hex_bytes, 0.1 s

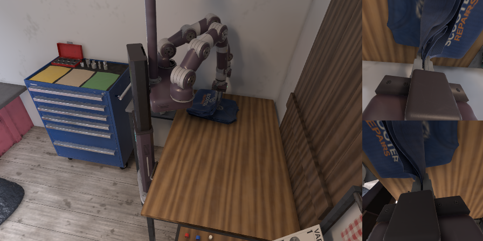R 279 879 1316, 0 100 0, 96 0 -29, 8. L 342 880 1518, 0 100 0, -96 0 29, 8. Base. Camera 1865, 2 64 77, 100 -3 0

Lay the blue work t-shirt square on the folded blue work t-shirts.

80081080D81C8057FBFFF8007F1811800800800F32800800800
